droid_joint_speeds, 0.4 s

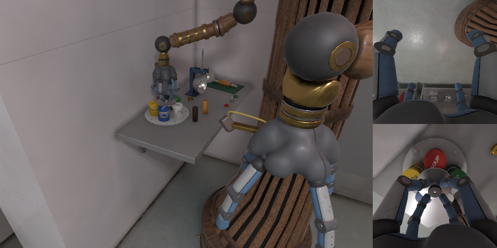R joints -39 -24 53 88 19 -75 -161, 346 -493 114, 0 0 -100, -80 60 0, 42, tips 0 -31 178, 31 0 179, 0 31 179, -31 0 179. L joints -62 -41 71 116 39 -98 93, 397 516 361, 0 0 -100, 0 -100 0, 195, tips 0 110 179, 110 0 179, 0 -110 179, -110 0 179. Torso joints 745. Base. Camera 657 767 733, -27 -80 -53, -95 33 -1

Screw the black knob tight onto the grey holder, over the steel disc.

[-0.07, -0.04, 0.01, 0.00, 0.03, 0.01, 0.18, 0.83, 0.000, 0.010, 0.003, -0.014, 0.000, 0.000, 0.000, -0.015, 0.002, 0.010, 0.000, 0.003, 0.00, 0.00, 0.00, 0.00, 0.00, 0.00, 0.00, 0.00, 0.000, 0.000, 0.000, 0.000, 0.000, 0.000, 0.000, 0.000, 0.000, 0.000, 0.000, 0.000, -0.001, 0.000, 0.000, 0.000]
